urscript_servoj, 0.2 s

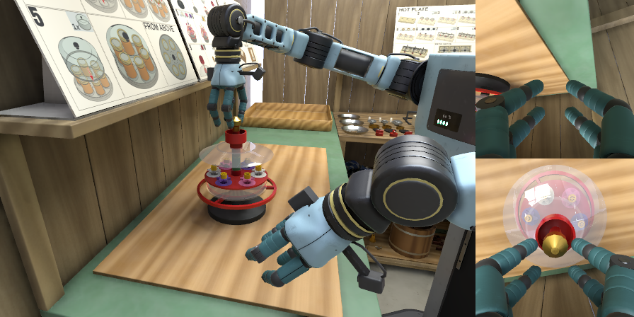R joints 109 29 -97 58 -77 101 158, 587 -223 258, 0 0 -100, 63 78 0, 37, tips 18 -27 131, 19 27 131, -19 24 130, -19 -25 130. L joints 81 52 -83 92 -86 49 75, 609 151 146, 43 -52 -74, 77 64 0, 24, tips 18 20 131, 19 -20 131, -19 -20 131, -19 21 131. Torso joints 647. Base. Camera 731 470 427, -22 -91 -36, -97 23 -1
servoj([1.9063, 0.5029, -1.6907, 1.0074, -1.3490, 1.7620, 2.7586]) # right
rq_move(170) # right
set_thumb([0.018, -0.027, 0.131]) # right
set_index([0.019, 0.027, 0.131]) # right
set_middle([-0.019, 0.024, 0.130]) # right
set_ring([-0.019, -0.025, 0.130]) # right
servoj([1.4179, 0.9158, -1.4425, 1.6081, -1.4926, 0.8542, 1.3150]) # left
rq_move(199) # left
set_thumb([0.018, 0.020, 0.131]) # left
set_index([0.019, -0.020, 0.131]) # left
set_middle([-0.019, -0.020, 0.131]) # left
set_ring([-0.019, 0.021, 0.131]) # left
set_torso([0.647])
set_base([0.000, 0.000, 0.0000])

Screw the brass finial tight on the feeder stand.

servoj([1.8895, 0.4702, -1.6635, 0.9743, -1.3684, 1.7711, 2.2545]) # right
set_middle([-0.019, 0.026, 0.131]) # right
set_ring([-0.019, -0.026, 0.131]) # right
set_base([0.000, 0.000, 0.0002])
